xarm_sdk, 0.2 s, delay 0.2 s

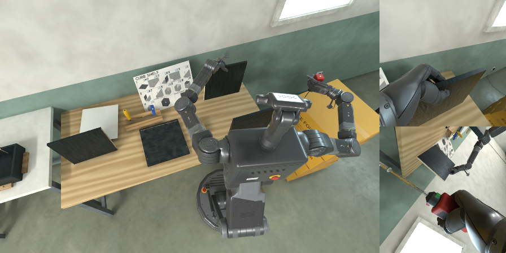R 514 -514 1089, 100 0 -1, 0 100 -3, 0, tips 15 33 121, 22 52 123, 5 41 116, -12 48 119, -28 100 104. L 679 4 1069, 6 -64 -77, -100 -9 0, 8, tips 16 -33 124, 22 -57 126, 5 -56 125, -12 -54 121, -28 -52 109. Base. Camera -324 322 2033, 51 -3 -86, -9 -100 -2
right.set_servo_cartesian([513.6, -513.9, 1088.8, -109.0, 88.3, -109.1])
right.set_gripper_position(0)
right.move_thumb(15.1, 33.4, 120.9)
right.move_index(21.9, 52.4, 123.0)
right.move_middle(5.0, 41.0, 116.3)
right.move_ring(-12.0, 48.3, 119.2)
right.move_little(-27.9, 100.3, 104.4)
left.set_servo_cartesian([679.4, 4.2, 1068.8, -179.9, -39.9, -85.1])
left.set_gripper_position(74)
left.move_thumb(16.3, -33.2, 123.9)
left.move_index(21.7, -57.1, 125.6)
left.move_middle(4.9, -55.8, 125.2)
left.move_ring(-12.4, -54.2, 121.2)
left.move_little(-27.5, -51.8, 108.6)
base.move(0.0, 0.0, 0.0)

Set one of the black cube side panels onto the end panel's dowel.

right.set_servo_cartesian([512.7, -513.9, 1089.7, -113.1, 88.2, -113.2])
right.move_thumb(17.4, 65.4, 107.0)
right.move_index(18.7, 31.2, 112.4)
right.move_middle(5.0, 37.2, 113.6)
right.move_ring(-11.0, 45.2, 118.3)
left.set_servo_cartesian([678.4, 4.5, 1143.7, -180.0, -39.9, -85.0])
left.set_gripper_position(0)
left.move_thumb(19.3, -77.1, 98.9)
left.move_index(19.2, -30.6, 112.1)
left.move_middle(4.9, -39.8, 117.2)
left.move_ring(-12.0, -49.0, 118.8)
left.move_little(-27.0, -50.7, 108.1)
base.move(-0.1, 0.0, 0.0)
